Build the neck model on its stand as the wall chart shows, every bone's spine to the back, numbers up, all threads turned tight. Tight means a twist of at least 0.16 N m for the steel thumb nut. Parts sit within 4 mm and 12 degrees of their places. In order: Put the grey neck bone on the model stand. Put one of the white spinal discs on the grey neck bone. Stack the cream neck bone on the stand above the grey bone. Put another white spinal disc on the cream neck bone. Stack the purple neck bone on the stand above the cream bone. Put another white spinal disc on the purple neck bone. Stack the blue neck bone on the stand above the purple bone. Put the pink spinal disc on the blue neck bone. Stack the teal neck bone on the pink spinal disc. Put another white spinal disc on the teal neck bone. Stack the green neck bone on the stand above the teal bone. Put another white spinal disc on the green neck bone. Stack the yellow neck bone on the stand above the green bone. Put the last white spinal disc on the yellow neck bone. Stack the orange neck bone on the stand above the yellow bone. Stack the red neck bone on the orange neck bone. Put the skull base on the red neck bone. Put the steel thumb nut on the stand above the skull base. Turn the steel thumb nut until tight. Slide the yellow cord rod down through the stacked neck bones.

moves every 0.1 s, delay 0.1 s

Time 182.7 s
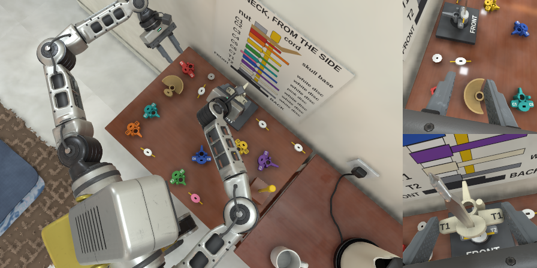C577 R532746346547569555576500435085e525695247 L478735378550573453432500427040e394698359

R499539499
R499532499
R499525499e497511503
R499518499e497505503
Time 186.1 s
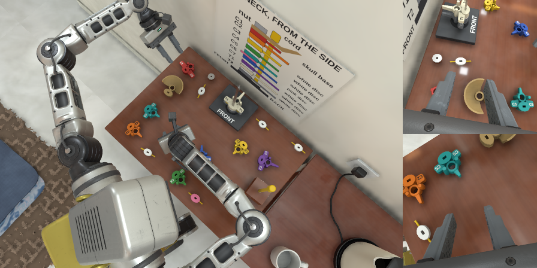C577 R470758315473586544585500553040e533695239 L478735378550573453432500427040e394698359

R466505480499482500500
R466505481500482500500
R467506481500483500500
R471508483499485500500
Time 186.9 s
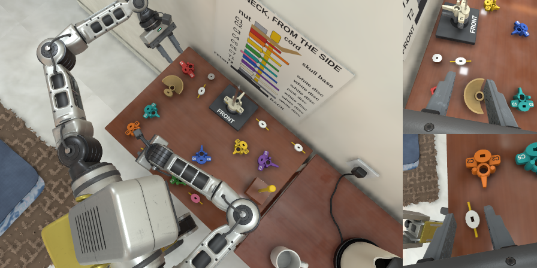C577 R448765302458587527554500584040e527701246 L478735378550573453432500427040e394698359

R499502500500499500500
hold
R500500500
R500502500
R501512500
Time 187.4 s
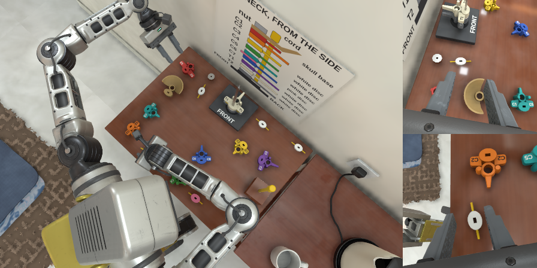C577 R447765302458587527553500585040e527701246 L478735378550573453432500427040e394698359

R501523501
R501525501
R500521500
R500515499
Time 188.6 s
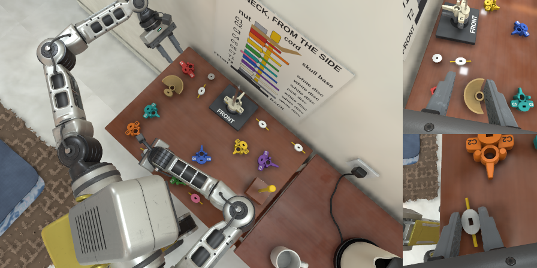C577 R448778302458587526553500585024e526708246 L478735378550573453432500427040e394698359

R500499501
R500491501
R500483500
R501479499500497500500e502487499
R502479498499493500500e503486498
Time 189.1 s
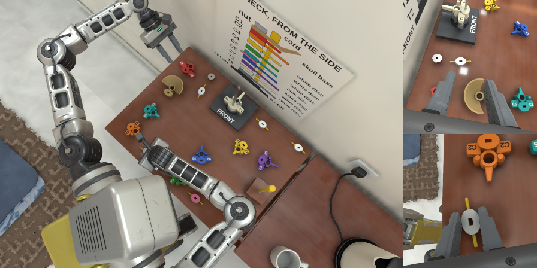C577 R448773302458587526552500585024e527705246 L478735378550573453432500427040e394698359

R506483495499488500500e504493496
R510487492500484500500
R513491489500482500500
R516494488500482499500
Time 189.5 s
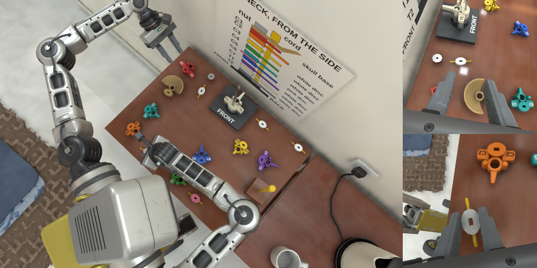C577 R451766299454587517534500594024e530703243 L478735378550573453432500427040e394698359

R518496487500482499500
R519497486500481500500
R520498486500481500500
R521499487500481499500
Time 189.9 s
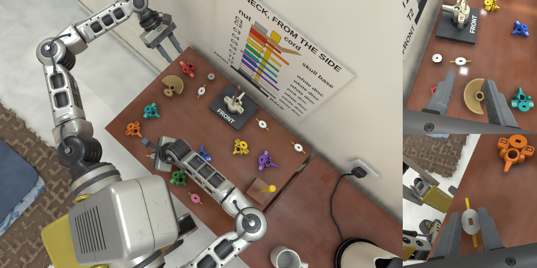C577 R458764294451587506511500599024e533705239 L478735378550573453432500427040e394698359

R521500486499481499500
R522500486499482500500
R523499487500482500500
R523499487500481500500
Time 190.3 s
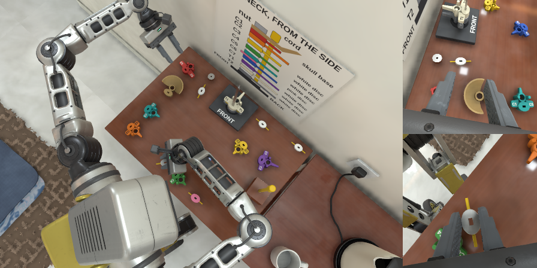C577 R467764288452587491483500598024e536707235 L478735378550573453432500427040e394698359

R523500488500481500500
R522500488500482500500
R522500489500482500500
R522500489500481500500
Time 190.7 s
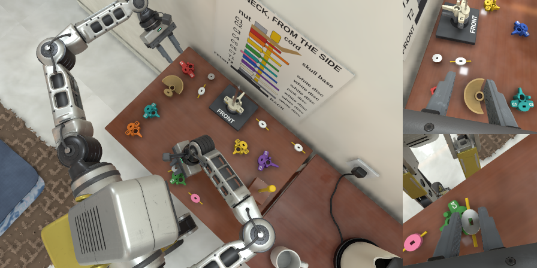C577 R477763283456587479456500590024e537707233 L478735378550573453432500427040e394698359

R522501490499481500500
R521501490499482500500
R520502490500482500500
R519503491500482500500
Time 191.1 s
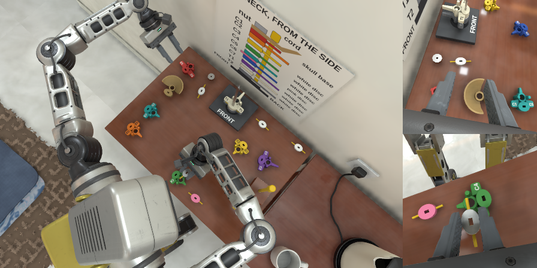C577 R488764278464587465430500572024e538707232 L478735378550573453432500427040e394698359

R517504492500482500500
R515505492500484500500
R512506494499487500500
R509506496499489500500
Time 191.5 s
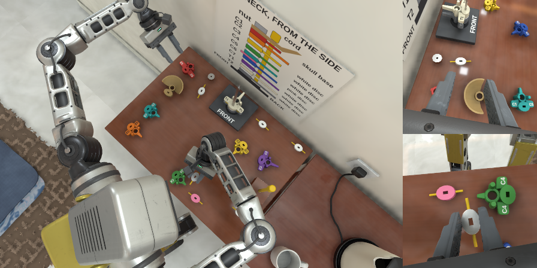C577 R495765275473587458416499554024e538707232 L478735378550573453432500427040e394698359

R505505498500492499500
R502504499500495499500
R500503499500497500500
R500501500
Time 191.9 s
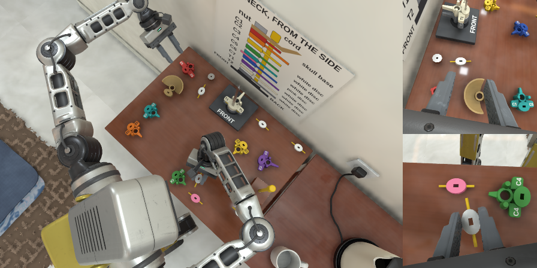C577 R497767273479587455410500543024e537707233 L478735378550573453432500427040e394698359

hold
hold
R500507500
R500514500
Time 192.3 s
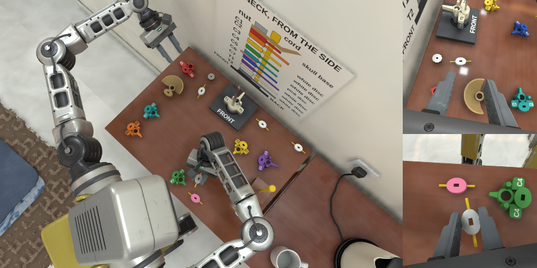C577 R497769273479587454409500542024e537708233 L478735378550573453432500427040e394698359

R499518500
R499519500
R500516500
R500511500500500500516
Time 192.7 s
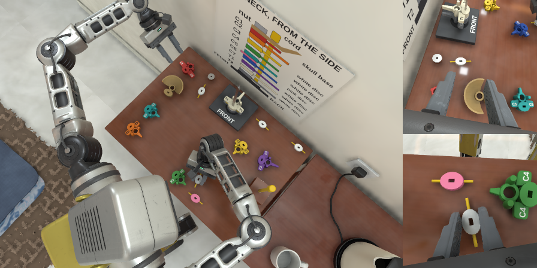C577 R497776273479586454409500542024e536712234 L478735378550573453432500427040e394698359

R500505500
hold
hold
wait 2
R500487500
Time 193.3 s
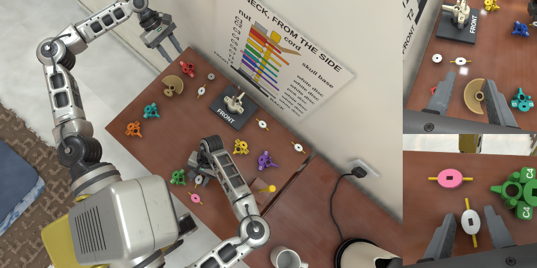C577 R497778273479586454409500542040e536713234 L478735378550573453432500427040e394698359

R500475500e504484498
R500472500500503500500e505483496
R499476500500507500500e505488494 L500500500
R499483501500513500500e506493491
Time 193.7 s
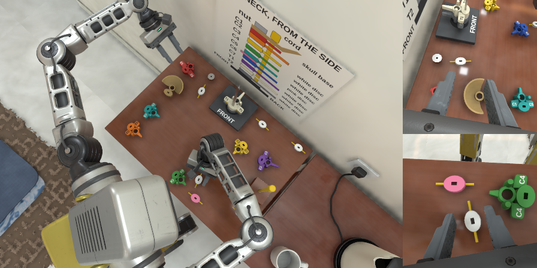C577 R497768273478587455411500545040e537707232 L478735378550573453432500427040e394698359

R498491501500517500500e506495491
R498494501499518501500e506497490
R499494501499518501500e506500489
R499495501500518501500
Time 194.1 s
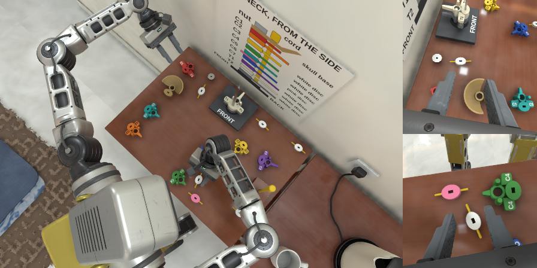C577 R496764274469586461422500563040e540706229 L478735378550573453432500427040e394698359

R499496500499518501500
R500496500499519501500
R500497500499519501500
R500498500499518502500
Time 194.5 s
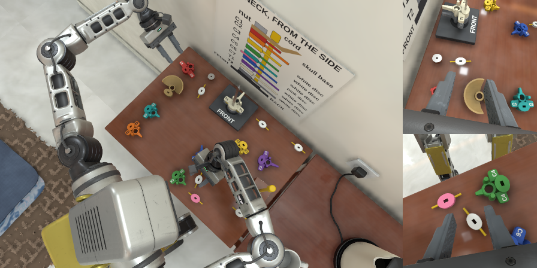C577 R496762274458586470443500582040e543706223 L478735378550573453432500427040e394698359

R500499500499518503500
R499501500499518503500
R498501500499518502500
R498500500499518503500
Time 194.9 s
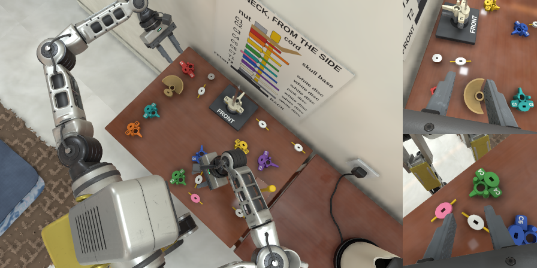C577 R496762274448584482467500595040e545707215 L478735378550573453432500427040e394698359

R499499500500518504540
R501499500500518504500e504500480
R502500501500518504500
R502501501500517505500
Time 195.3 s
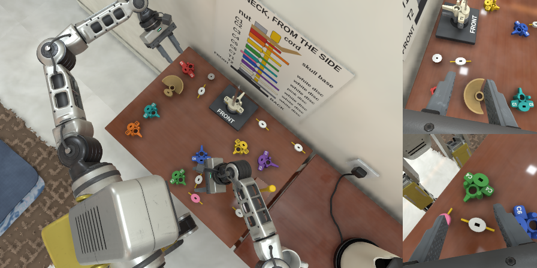C577 R496761274441580499498500600080e548708205 L478735378550573453432500427040e394698359

R502503501500517506500
R502504501501517506500
R501505502502516506500
R500504502502514505500
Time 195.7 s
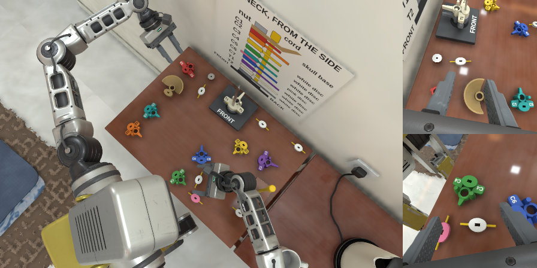C577 R497763275436575516524500597080e548712195 L478735378550573453432500427040e394698359

R500504502501512505500
R500504502501510504500
R500503501501507503500
R500502500501504501500
